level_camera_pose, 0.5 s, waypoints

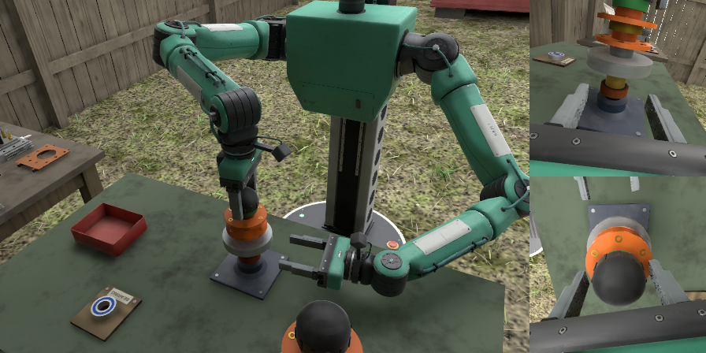R -64 512 654, 0 100 1, -31 1 -95, 74. L 28 630 621, -94 0 33, 33 0 94, 70. Base. Camera 715, -2 57 82, 100 4 0
R484628414500600501469501405074 L507658405406500533533500594070 B500500500

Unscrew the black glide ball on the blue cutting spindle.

R484628414500600501469501405026
